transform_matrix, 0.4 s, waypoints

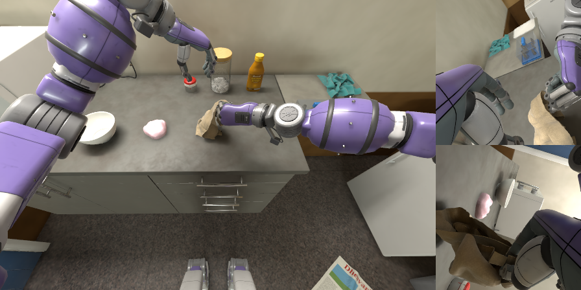R 507 -18 1047, 89 31 -33, -32 95 3, 0, tips 14 41 122, 16 54 124, 6 45 63, -10 43 56. L 519 54 1158, 7 -1 -100, -40 92 -4, 41, tips 14 -19 124, 21 -75 125, 4 -75 125, -12 -76 122. Base. Head 0 54. Camera 93 0 1411, 58 0 -81, 0 -100 0
right matrix: -0.323 -0.320 0.891 0.507 -0.084 0.947 0.310 -0.018 -0.943 0.025 -0.333 1.047; gripper: 0.000; thumb: 0.014 0.041 0.122; index: 0.016 0.054 0.124; middle: 0.006 0.045 0.063; ring: -0.010 0.043 0.056
left matrix: -0.916 -0.395 0.071 0.519 -0.397 0.918 -0.012 0.054 -0.060 -0.039 -0.997 1.158; gripper: 0.041; thumb: 0.014 -0.019 0.124; index: 0.021 -0.075 0.125; middle: 0.004 -0.075 0.125; ring: -0.012 -0.076 0.122
base: 0.000 0.000 0.000
head: -0.001 0.950

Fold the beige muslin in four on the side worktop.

right matrix: -0.558 -0.263 0.787 0.501 -0.063 0.959 0.275 -0.027 -0.827 0.104 -0.552 1.062; thumb: 0.020 0.070 0.107; index: 0.023 0.025 0.107; middle: 0.006 0.044 0.063; ring: -0.010 0.042 0.056
left matrix: -0.860 -0.507 0.060 0.518 -0.510 0.856 -0.086 0.072 -0.008 -0.104 -0.995 1.169; gripper: 0.045; thumb: 0.015 -0.016 0.124; index: 0.021 -0.076 0.125; middle: 0.004 -0.076 0.125; ring: -0.012 -0.077 0.122
head: -0.001 0.949
